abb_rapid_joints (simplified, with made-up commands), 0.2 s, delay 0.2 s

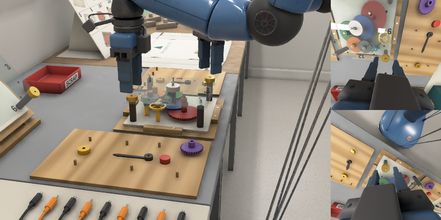R joints -29 -11 118 0 -108 168, 326 -80 108, 0 0 -100, -66 75 0, 42. L joints -19 12 93 0 -104 -167, 487 79 108, 0 0 -100, 10 99 0, 42. Torso joints 831. Base. Camera 205 939 440, 21 -89 -40, -97 -22 -1
T_ROB_R: MoveAbsJ [-28.9,-11.0,118.5,-0.1,-107.6,167.5], v10, fine, tool0;
T_ROB_R: g_MoveTo 42.3;
T_ROB_L: MoveAbsJ [-18.6,12.1,92.5,-0.1,-104.4,-167.3], v10, fine, tool0;
T_ROB_L: g_MoveTo 42.1;
Set_torso [830.6];
Set_base [0.0,0.0,0.0];

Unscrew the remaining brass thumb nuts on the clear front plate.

T_ROB_R: MoveAbsJ [-28.7,-11.7,114.4,-0.1,-102.8,167.4], v100, fine, tool0;
T_ROB_L: MoveAbsJ [-18.7,11.7,88.3,-0.1,-99.9,-167.2], v100, fine, tool0;
